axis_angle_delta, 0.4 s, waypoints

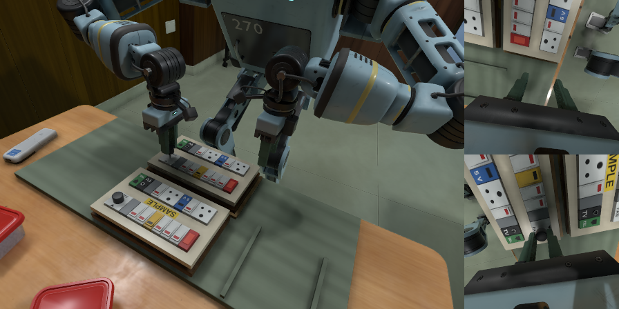R 453 -91 103, 0 0 -100, 100 0 0, 21. L 388 153 144, 0 0 -100, -100 0 0, 52. Base. Camera 869 272 519, -72 -31 -62, -47 88 9

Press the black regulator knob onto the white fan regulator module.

right position: 0.1 0.0 -0.6; rotation: -0.01 0.00 1.00 0.5; gripper: 1.0
left position: 0.0 0.0 0.0
